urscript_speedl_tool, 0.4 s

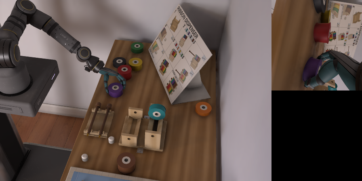R -96 1021 1046, 24 71 -66, 94 0 34, 64, tips 12 1 105, 18 78 106, 4 79 105. Base. Camera 1024, 0 70 71, 100 0 0

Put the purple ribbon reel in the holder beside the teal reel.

speedl(in_tool([-0.048, -0.006, -0.027, 0.01, 0.07, 0.03]), a=5)
rq_move(106)
set_thumb([0.005, 0.059, -0.022])
set_index([-0.001, -0.045, -0.012])
set_middle([0.000, -0.030, -0.005])
set_base([0.000, 0.000, 0.000])
